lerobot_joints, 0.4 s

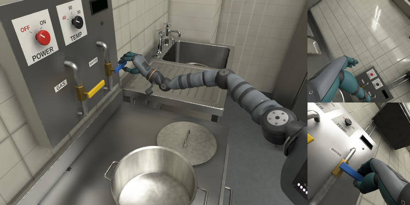R joints 61 100 -86 61 -60 -44 166, 355 -791 348, 60 -76 -23, 16 -17 97, 8, tips 17 34 124, 20 58 125, 3 57 125, -13 64 121, -28 55 109. L joints 78 26 3 141 68 -94 133, 304 56 586, 13 -98 17, -99 -14 -3, 96, tips 15 12 123, 21 -106 124, 4 -106 125, -13 -107 122, -28 -104 102. Torso joints 737. Camera 603 98 794, -34 -74 -59, -91 42 0
{"right_j1.pos": 60.6, "right_j2.pos": 99.9, "right_j3.pos": -85.9, "right_j4.pos": 60.9, "right_j5.pos": -60.4, "right_j6.pos": -43.8, "right_j7.pos": 166.1, "right_grip.pos": 8, "right_thumb_x.pos": 16.6, "right_thumb_y.pos": 34.4, "right_thumb_z.pos": 123.5, "right_index_x.pos": 20.5, "right_index_y.pos": 57.9, "right_index_z.pos": 125.0, "right_middle_x.pos": 3.4, "right_middle_y.pos": 56.7, "right_middle_z.pos": 124.7, "right_ring_x.pos": -12.6, "right_ring_y.pos": 64.2, "right_ring_z.pos": 121.2, "right_little_x.pos": -27.9, "right_little_y.pos": 54.8, "right_little_z.pos": 108.6, "left_j1.pos": 78.1, "left_j2.pos": 25.7, "left_j3.pos": 3.4, "left_j4.pos": 140.6, "left_j5.pos": 68.3, "left_j6.pos": -93.9, "left_j7.pos": 132.5, "left_grip.pos": 100, "left_thumb_x.pos": 15.0, "left_thumb_y.pos": 12.0, "left_thumb_z.pos": 123.1, "left_index_x.pos": 21.1, "left_index_y.pos": -105.6, "left_index_z.pos": 124.2, "left_middle_x.pos": 4.0, "left_middle_y.pos": -106.2, "left_middle_z.pos": 125.3, "left_ring_x.pos": -12.6, "left_ring_y.pos": -106.9, "left_ring_z.pos": 121.5, "left_little_x.pos": -28.2, "left_little_y.pos": -104.4, "left_little_z.pos": 102.2, "t1.pos": 736.9}

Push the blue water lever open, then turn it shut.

{"right_j1.pos": 60.8, "right_j2.pos": 102.2, "right_j3.pos": -85.8, "right_j4.pos": 64.6, "right_j5.pos": -58.7, "right_j6.pos": -44.1, "right_j7.pos": 164.1, "right_grip.pos": 11, "right_thumb_x.pos": 16.4, "right_thumb_y.pos": 32.3, "right_thumb_z.pos": 123.7, "right_index_x.pos": 20.7, "right_index_y.pos": 59.1, "right_index_z.pos": 125.0, "right_middle_x.pos": 3.7, "right_middle_y.pos": 58.4, "right_middle_z.pos": 124.8, "right_ring_x.pos": -12.7, "right_ring_y.pos": 65.7, "right_ring_z.pos": 121.3, "right_little_x.pos": -28.0, "right_little_y.pos": 56.3, "right_little_z.pos": 108.6, "left_j1.pos": 78.2, "left_j2.pos": 25.7, "left_j3.pos": 3.7, "left_j4.pos": 140.6, "left_j5.pos": 68.5, "left_j6.pos": -94.0, "left_j7.pos": 132.5, "left_grip.pos": 100, "left_thumb_x.pos": 15.0, "left_thumb_y.pos": 12.0, "left_thumb_z.pos": 123.1, "left_index_x.pos": 21.1, "left_index_y.pos": -105.6, "left_index_z.pos": 124.2, "left_middle_x.pos": 4.0, "left_middle_y.pos": -106.2, "left_middle_z.pos": 125.3, "left_ring_x.pos": -12.6, "left_ring_y.pos": -106.9, "left_ring_z.pos": 121.5, "left_little_x.pos": -28.2, "left_little_y.pos": -104.4, "left_little_z.pos": 102.2, "t1.pos": 736.7}
